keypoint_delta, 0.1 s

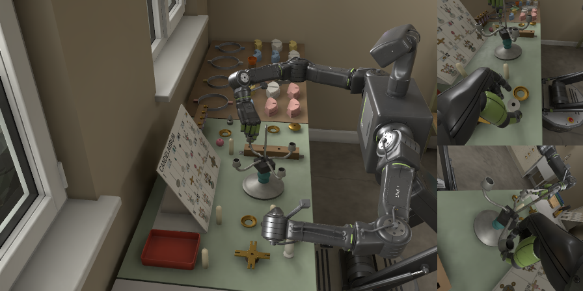R 107 942 1414, -9 99 -7, 42 -2 -91, 12, tips 14 28 125, 15 64 125, 7 45 63, -10 43 56, -22 42 51. L 204 992 971, 50 84 21, 38 1 -93, 30, tips 15 -16 124, 15 -77 125, 6 -43 74, -10 -41 66, -21 -39 59. Base. Camera 1106, -1 57 82, 100 2 0

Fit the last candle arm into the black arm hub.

R512500504507500491493501511t501510498i501490497m500500500r500500500l500500500 L500500500499500504502500496t499500500i500500500m500500500r500500500l500500500
